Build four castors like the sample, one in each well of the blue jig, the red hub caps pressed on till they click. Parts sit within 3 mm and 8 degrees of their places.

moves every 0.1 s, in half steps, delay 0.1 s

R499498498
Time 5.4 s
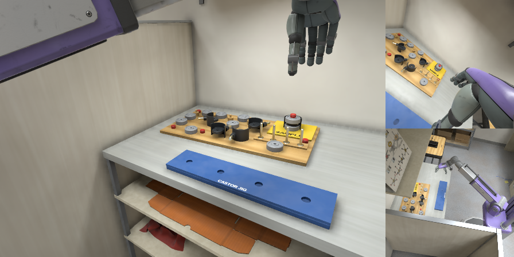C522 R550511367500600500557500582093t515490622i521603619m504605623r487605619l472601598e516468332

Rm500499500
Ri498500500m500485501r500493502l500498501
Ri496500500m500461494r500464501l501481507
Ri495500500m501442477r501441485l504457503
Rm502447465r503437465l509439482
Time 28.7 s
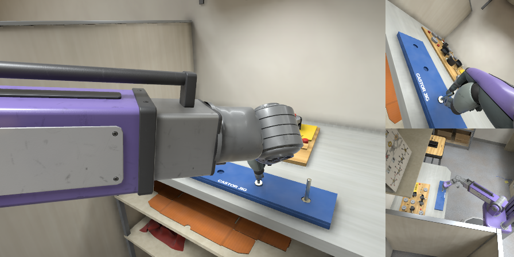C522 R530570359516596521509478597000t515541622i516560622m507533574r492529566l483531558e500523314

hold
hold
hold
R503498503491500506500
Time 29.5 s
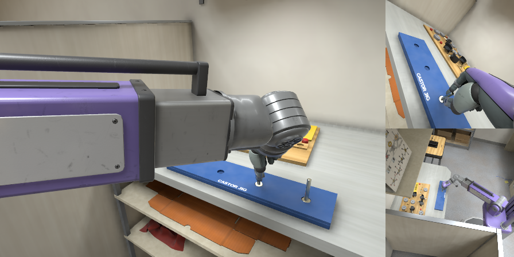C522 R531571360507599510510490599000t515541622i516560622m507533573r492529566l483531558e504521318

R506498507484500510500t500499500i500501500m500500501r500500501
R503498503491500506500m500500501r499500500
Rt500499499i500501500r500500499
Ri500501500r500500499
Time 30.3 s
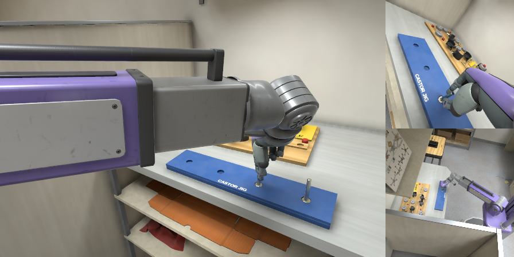C522 R532571361500600500510500599000t515537622i516564622m507533574r492529567l483530558e510518324

R498484499t500494500i499503501m500502506r500500505l500500505
R498468501m500503505r499502508l500501508
R502448508m500502504r499502507l500501508
R510438520i500499500r499501503l500500505
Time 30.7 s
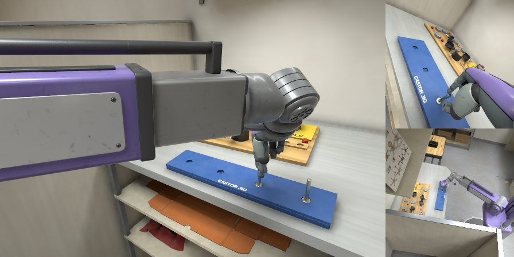C522 R532565362500600500510500599005t515531622i515567623m507536581r492530575l483531566e510513325

R524448552i500498500m500501505r500501502l500501502
R539472585i500497500r500501501l500501502
R550492611l500501502
R558498623l500501502
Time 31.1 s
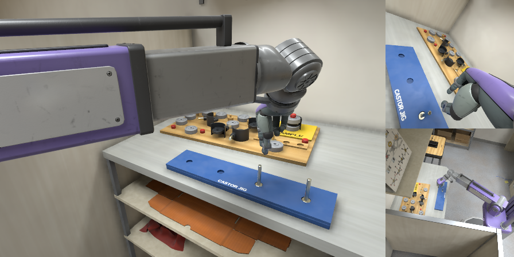C522 R539558377500600499510501599005t515531622i515565623m507537586r491531578l482532569e517508338

R560500631
R560502633
R559504627m500500501l500500501
R554506618
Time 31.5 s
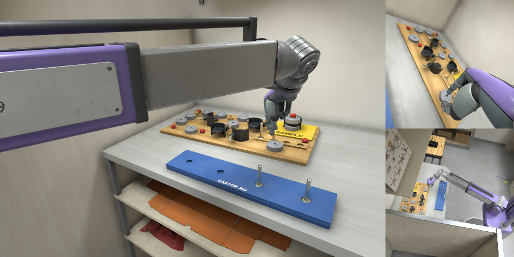C522 R551559403499600499510501599004t515531622i515564623m507537586r491532578l482532570e531508362

R545506598
R535504576
R520502544
R510500522
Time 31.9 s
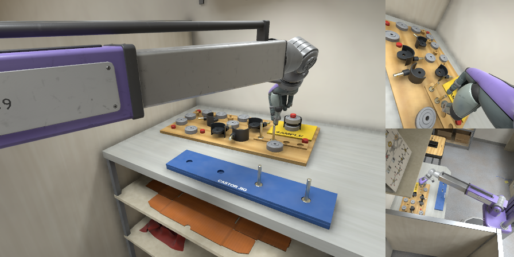C522 R559560420500600499510501599004t515531622i515564623m507537587r491532578l482532570e539509377

R503498505
R500498500
hold
hold
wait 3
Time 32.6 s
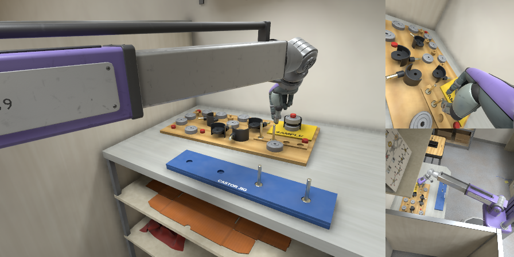C522 R559560421500600500510500599004t515531622i515564623m507537587r491532578l482532570e540509378

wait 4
R499500498
R499506498
R499520498
R498532499
R498538499
